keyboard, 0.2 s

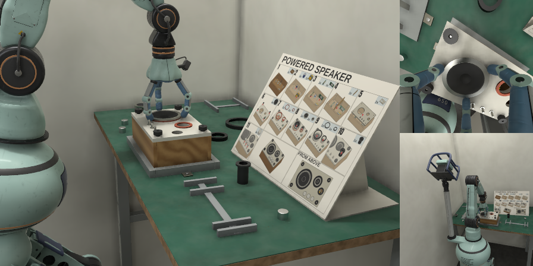R -95 370 1281, 0 100 1, 34 1 -94, 91, tips 0 -55 146, 45 26 146, -46 26 146. Base. Camera 481, 0 32 95, 100 0 0

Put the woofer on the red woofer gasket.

> r7 z12 thumb 0 -6 0 index 7 4 0 middle -6 4 0
